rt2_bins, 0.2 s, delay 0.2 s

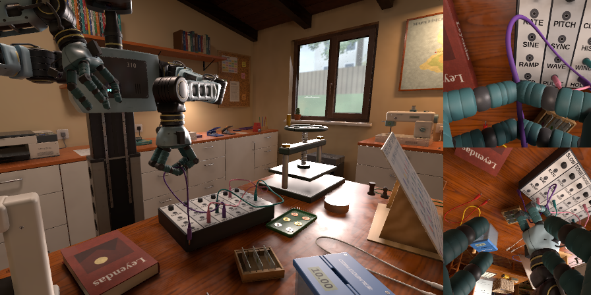R 439 -139 1146, 32 30 -90, -68 73 0, 47, tips 19 -32 131, 19 31 131, -19 32 131, -19 -32 131. L 511 2 949, 0 0 -100, 0 100 0, 0, tips 19 4 108, 19 -6 107, -19 -5 109, -19 4 109. Base. Camera 1063 -270 1135, -78 60 -18, 61 79 -1

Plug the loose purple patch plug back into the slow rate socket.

0 128 128 128 128 128 128 147 128 128 128 128 128 128 128 128 128 128 128 128 128 128 128 128 128 128 254 128 128 128 128 128 128 128 128 128 128 128 128 128 128 128
